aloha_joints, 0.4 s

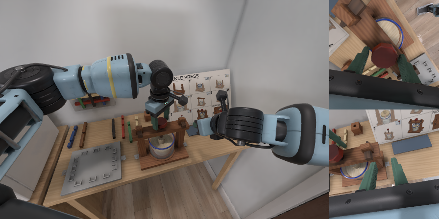R joints 109 33 -94 117 -134 63 67, 531 -37 230, 63 34 -70, 48 -88 0, 30. L joints 115 26 -96 87 95 -87 126, 530 118 207, 0 0 -100, -91 42 0, 60. Torso joints 464. Base. Camera 160 19 592, 75 17 -64, 22 -98 0
[2.000, 0.455, -1.669, 1.524, 1.656, -1.516, 2.201, 0.54, 1.897, 0.582, -1.649, 2.045, -2.342, 1.097, 1.171, 0.27, 0.464, 0.000, 0.000, 0.000]

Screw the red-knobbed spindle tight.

[1.998, 0.457, -1.668, 1.526, 1.655, -1.514, 2.216, 0.38, 1.896, 0.582, -1.649, 2.044, -2.342, 1.097, 1.171, 0.27, 0.464, 0.000, 0.000, 0.000]
